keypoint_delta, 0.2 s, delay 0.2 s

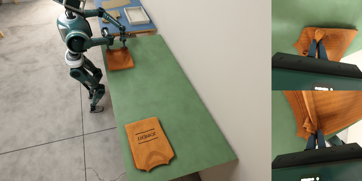R -272 1101 1401, 13 87 -48, 22 -50 -84, 8. L -92 1099 1446, 12 86 -49, 21 -51 -84, 7. Base. Camera 1943, 3 80 60, 100 -3 0

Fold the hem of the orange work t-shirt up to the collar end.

R501500499496506513501497495 L499500499502497495498506513 B500500500
